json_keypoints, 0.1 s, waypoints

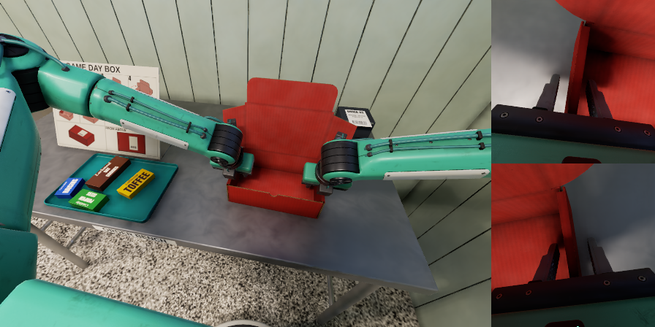R 561 -110 30, 45 -2 -89, -2 -100 1, 42. L 565 133 30, 45 -1 -89, -3 -100 0, 39. Base. Head 12 44. Camera 135 17 500, 70 15 -70, 21 -98 0
{"right": {"points": [506.4, -108.1, 136.6, 561.5, -79.2, 29.4, 560.2, -141.6, 30.1]}, "left": {"points": [511.2, 134.7, 136.7, 564.3, 103.2, 29.6, 566.3, 162.7, 29.6]}, "base": [0.0, 0.0, 0.000], "head": [0.208, 0.768]}

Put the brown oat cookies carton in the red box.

{"right": {"points": [507.0, -107.4, 135.6, 561.9, -81.0, 28.0, 560.2, -140.3, 29.0]}, "left": {"points": [511.8, 134.3, 135.4, 565.0, 104.0, 28.1, 566.7, 162.6, 28.4]}, "base": [0.0, -0.1, 0.000], "head": [0.222, 0.765]}
